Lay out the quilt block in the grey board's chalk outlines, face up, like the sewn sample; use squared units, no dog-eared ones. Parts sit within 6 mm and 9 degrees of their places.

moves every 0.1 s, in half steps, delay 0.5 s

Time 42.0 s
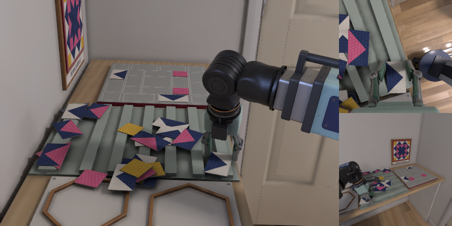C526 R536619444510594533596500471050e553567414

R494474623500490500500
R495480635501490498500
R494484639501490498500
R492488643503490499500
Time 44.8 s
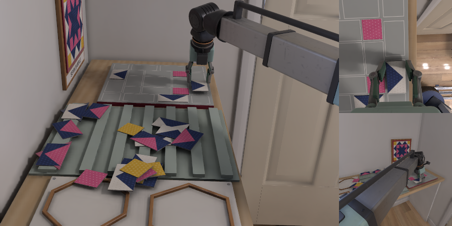C526 R530617554501594534600499500050e543564513

R500514500
R500510500501502503510
R500506500500500500508
R500504500500500500500
R500502500
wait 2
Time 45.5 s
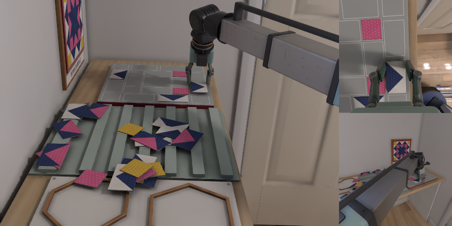C526 R530618554500594535600500498050e543566513

hold
hold
hold
R498488492500502500500
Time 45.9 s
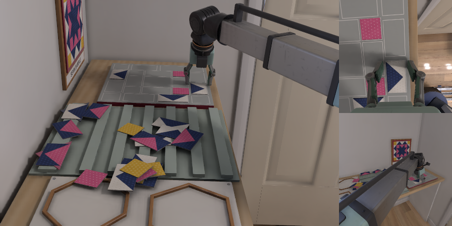C526 R530619554500594535600501498060e544566513

R497476480
R493466455500506500500
R489464430500510500500
R485466402502514501500
R480472381502516501500
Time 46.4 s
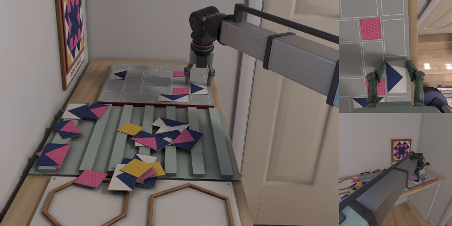C526 R530619553500594535600501498058e544566513

R478478368502516501500
R479484364500518500500
R479488364499518502500
R479490364499518502500
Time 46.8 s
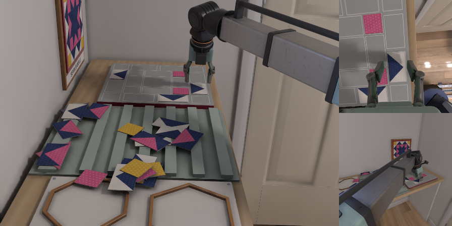C526 R529614546501594535600501494058e543563508

R479494364499518502500
R479496364500518500500
R477500363500518500500
R477502363500518500500
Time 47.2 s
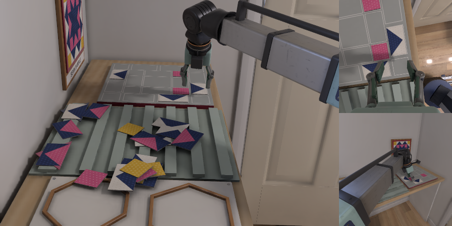C526 R525610523504593535599502484058e539559484

R477504363500518500500
R479506364500518500500
R479510364500518500500
R479514366499516502500
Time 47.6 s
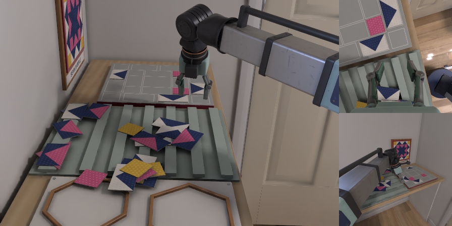C526 R522609503507593535597502475058e537558469

R482518382499514502500
R485520402500512500500
R490520432500510500500
R493518459
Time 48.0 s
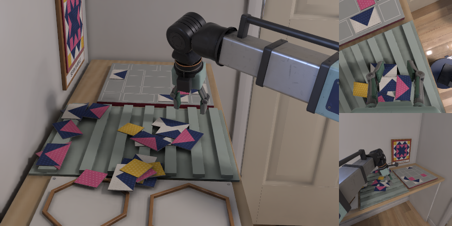C526 R519610479511593535593502464058e533559444

R497512480
hold
hold
hold
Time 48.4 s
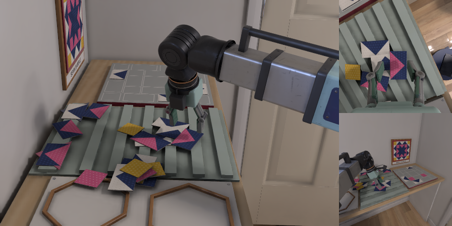C526 R516613461513593534591503458058e531562430

hold
hold
hold
R499508502
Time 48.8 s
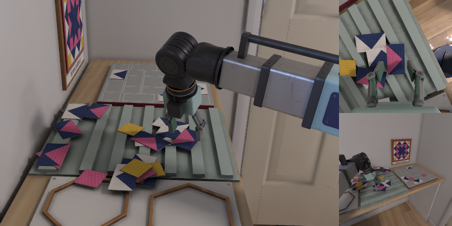C526 R516614459513593534590503457058e530563428

R499516502
R500522500498500499500
R500522500
R500518500
R500512500
R500506500
hold
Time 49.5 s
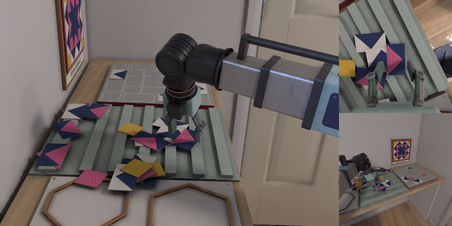C526 R516616459513593534590503457058e530565428

hold
R500500500500500500488
hold
hold
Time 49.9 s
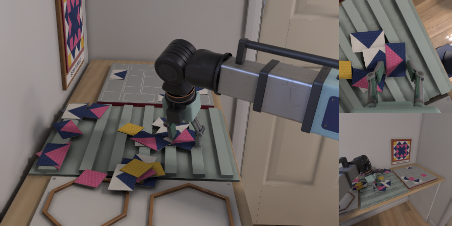C526 R516619459514593533590502457058e530567428

hold
hold
hold
R497488510500498500500
R492476523
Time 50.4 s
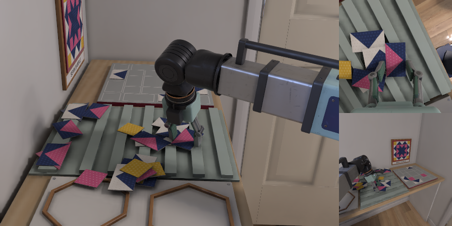C526 R516618459514593533590502457050e530567428

R481466549500494500500
R471466575500490500500
R461470602498486499500
R451474622498484499500
R447480633498482499500
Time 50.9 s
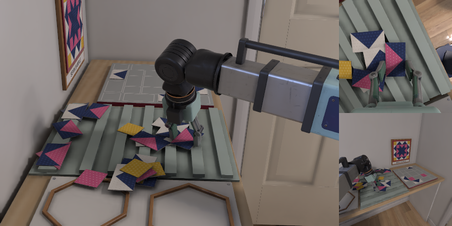C526 R515617460513593533590502457050e530565429

R446484640499482497500
R446490640501482498500
R447492642501482498500
R445496641500482500500
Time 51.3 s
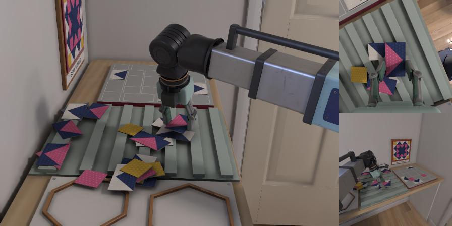C526 R510612474512594533593502463050e524561442

R445498641498482499500
R445502641498482499500
R446504640499480497500
R446506640501480498500
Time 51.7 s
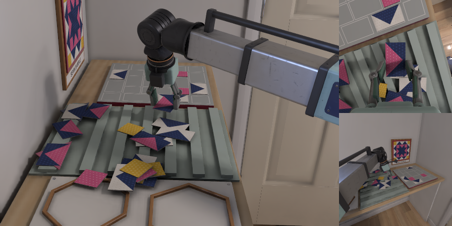C526 R501610496509594534596500472050e515559462

R446508640501480498500
R446512640500482500500
R448518636500482500500
R454522621500484500500
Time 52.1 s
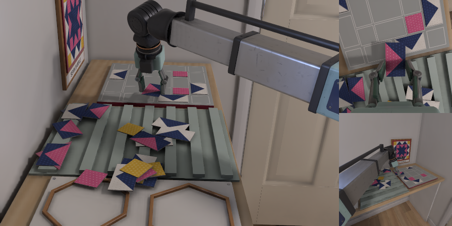C526 R492610519507594533598499482050e507558483

R462526600501488498500
R473524568501492498500
R484520539
R492512518500496500500
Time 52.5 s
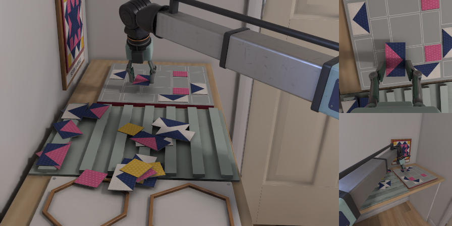C526 R483612541504594534600498493050e498560504

R496506507
R499504502
hold
hold
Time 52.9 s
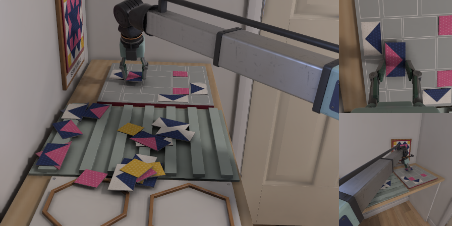C526 R477616554503594534600497498050e493563517

R500500500
hold
hold
R500506500497498501500
